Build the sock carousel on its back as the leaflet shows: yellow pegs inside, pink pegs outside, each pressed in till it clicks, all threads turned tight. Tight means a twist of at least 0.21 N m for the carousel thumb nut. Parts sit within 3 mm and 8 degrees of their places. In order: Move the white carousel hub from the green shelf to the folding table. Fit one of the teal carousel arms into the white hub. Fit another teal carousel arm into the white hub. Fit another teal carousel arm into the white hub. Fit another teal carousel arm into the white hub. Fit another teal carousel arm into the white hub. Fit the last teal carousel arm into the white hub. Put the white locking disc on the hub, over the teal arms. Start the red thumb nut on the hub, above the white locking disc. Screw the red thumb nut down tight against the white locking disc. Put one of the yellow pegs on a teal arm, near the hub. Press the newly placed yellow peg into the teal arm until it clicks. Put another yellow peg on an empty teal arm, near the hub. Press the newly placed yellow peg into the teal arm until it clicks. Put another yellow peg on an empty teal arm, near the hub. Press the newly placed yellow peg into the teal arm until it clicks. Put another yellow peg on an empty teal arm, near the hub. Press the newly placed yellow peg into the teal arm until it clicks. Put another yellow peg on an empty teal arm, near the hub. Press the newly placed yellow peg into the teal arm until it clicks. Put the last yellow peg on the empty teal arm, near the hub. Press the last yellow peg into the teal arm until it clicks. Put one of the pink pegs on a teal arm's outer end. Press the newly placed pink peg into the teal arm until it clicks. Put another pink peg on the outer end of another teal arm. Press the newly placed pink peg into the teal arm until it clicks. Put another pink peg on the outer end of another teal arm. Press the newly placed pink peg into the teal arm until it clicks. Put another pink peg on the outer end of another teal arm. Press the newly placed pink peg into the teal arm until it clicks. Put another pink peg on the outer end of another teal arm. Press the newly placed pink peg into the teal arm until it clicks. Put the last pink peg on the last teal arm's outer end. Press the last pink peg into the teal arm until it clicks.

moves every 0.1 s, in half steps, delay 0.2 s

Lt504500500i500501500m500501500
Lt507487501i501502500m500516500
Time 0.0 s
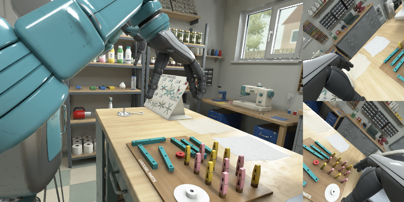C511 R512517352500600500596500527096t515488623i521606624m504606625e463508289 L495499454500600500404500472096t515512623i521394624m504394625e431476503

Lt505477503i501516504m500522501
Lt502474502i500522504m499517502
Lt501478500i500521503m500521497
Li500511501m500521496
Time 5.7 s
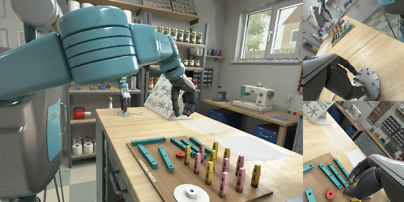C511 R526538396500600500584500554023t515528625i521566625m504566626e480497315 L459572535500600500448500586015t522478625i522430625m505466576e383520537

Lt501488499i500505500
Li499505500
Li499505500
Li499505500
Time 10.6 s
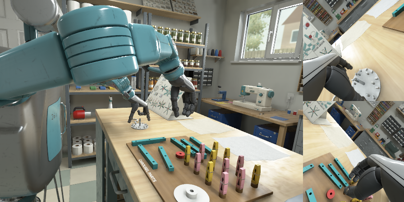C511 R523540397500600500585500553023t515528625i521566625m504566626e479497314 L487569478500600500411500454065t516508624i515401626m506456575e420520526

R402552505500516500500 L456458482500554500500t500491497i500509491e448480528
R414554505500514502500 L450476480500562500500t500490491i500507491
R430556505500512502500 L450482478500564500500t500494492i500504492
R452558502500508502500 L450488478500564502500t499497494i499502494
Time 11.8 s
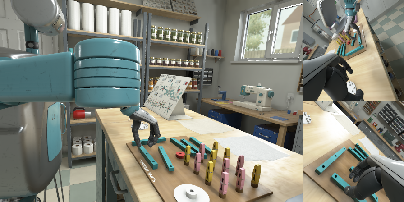C511 R496568398500600500592500540023t515528625i521566625m504566626e482506316 L459554466501600500428500569027t516482613i516425613m506456572e393514536

hold
hold
R500506500500502500500
R500516500
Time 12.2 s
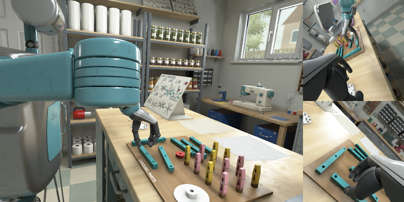C511 R496568398500600500592500540023t515528625i521566625m504566626e482506316 L458554466500600500429500570036t515488612i515418613m506456574e394514536

R500528500
R500532500
R500524498
hold
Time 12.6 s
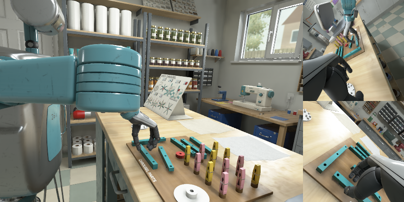C511 R495573398499600500592500539023t515528625i521566625m504566626e483509317 L458554466500600500429500570036t515488612i515418613m506456574e394514536

hold
hold
Rt501511500i501494500m500493501
hold
Ri500494500m500493500
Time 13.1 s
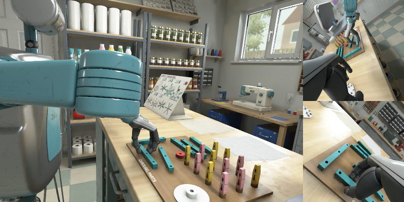C511 R496574398500600500592500539022t515528625i521566625m504566626e483510316 L458554466500600500429500570036t515488612i515418613m506456574e394514536

Rt501508499i499494500m500491499
Rt501513497m500491498
Rt501516496i499494500
Rt500517495i500494499
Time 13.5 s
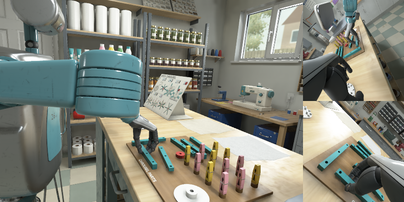C511 R496574398500600500592500539012t515534626i521561626m504560628e483510316 L458554466500600500429500570036t515488612i515418613m506456574e394514536

R500502500t499517495i500493499m500492497
Ri500491498
hold
hold
